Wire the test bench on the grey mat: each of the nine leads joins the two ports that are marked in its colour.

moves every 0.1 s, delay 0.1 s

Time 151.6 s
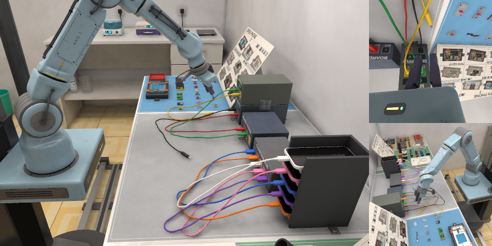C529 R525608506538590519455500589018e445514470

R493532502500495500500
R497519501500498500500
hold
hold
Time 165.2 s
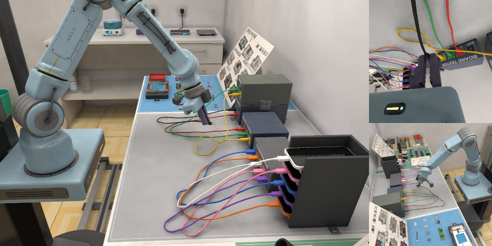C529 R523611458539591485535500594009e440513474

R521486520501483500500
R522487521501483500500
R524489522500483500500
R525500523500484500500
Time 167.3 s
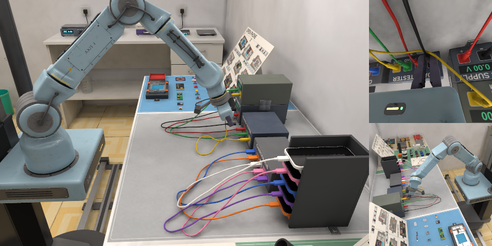C529 R545625474542591502495500600009e461526468

R506501500
R506500500
R507500500
R507500500
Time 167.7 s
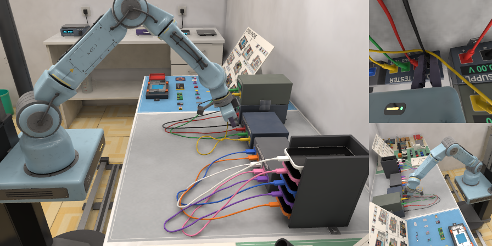C529 R547625474542591502495500600009e462527468

R508500500
R508500500
R509500500e503505504
R510500500
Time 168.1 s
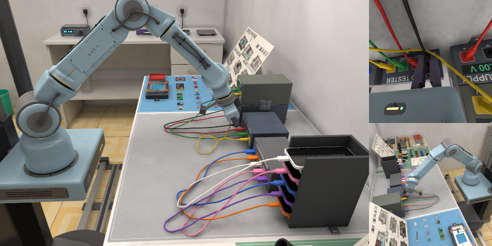C529 R549625475541591503495499600009e464529469

R512500500
R512500500
R510500500
R509500500
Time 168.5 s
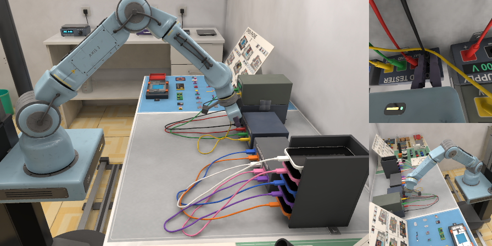C529 R550625475540592502495499600009e465531470

R504500500
R499500500
R497500500
hold
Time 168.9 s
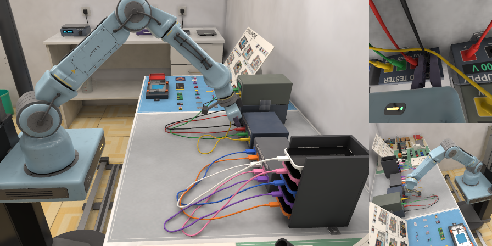C529 R550625475542591502495500600009e464530470

hold
R500500500500500500500
hold
hold
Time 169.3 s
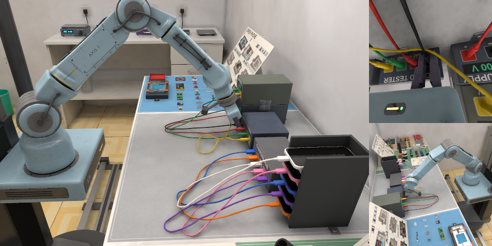C529 R550625475542591502495500600009e464530470

hold
R499500500500500500510
R499500500500500500508
hold
hold
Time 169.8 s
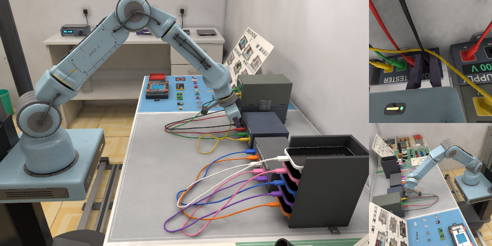C529 R550625475542591502495500600020e464530470

hold
hold
R494486500
R486471500
R479459500
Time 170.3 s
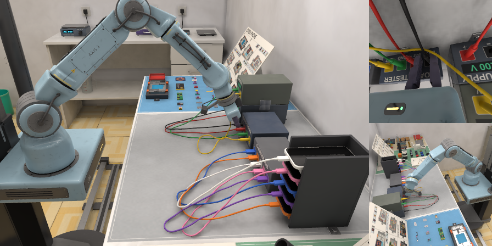C529 R549621475542591502495500600017e460525469

R476456500
R473455499
R471457499
R469458499
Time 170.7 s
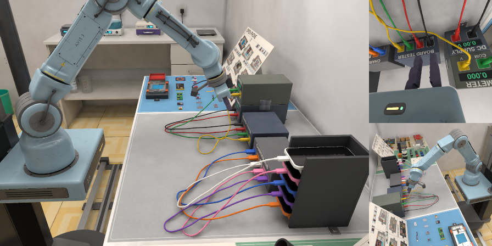C529 R537602474543590503495500600017e444512467

R469459498
R473464498
R479473499
R488485500
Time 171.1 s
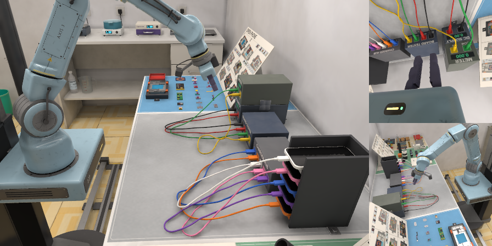C529 R525586473543590503495500600017e429503462

hold
hold
hold
hold
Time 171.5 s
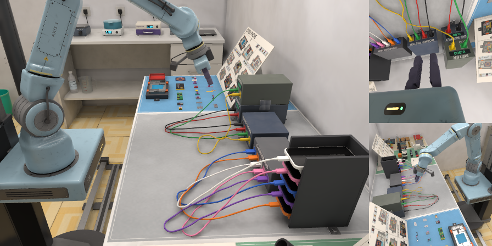C529 R523583473542591502495500600017e428503462

hold
hold
hold
hold
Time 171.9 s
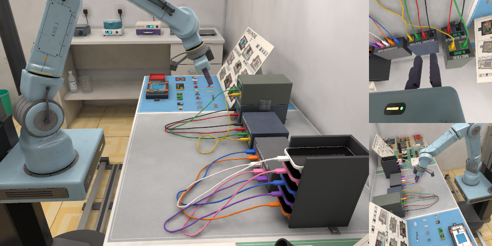C529 R523583473542591502495500600017e428503462

hold
hold
hold
hold
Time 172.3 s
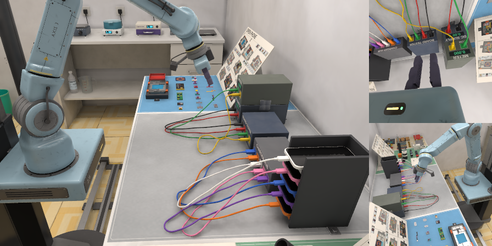C529 R523583473542591502495500600017e428503462

done
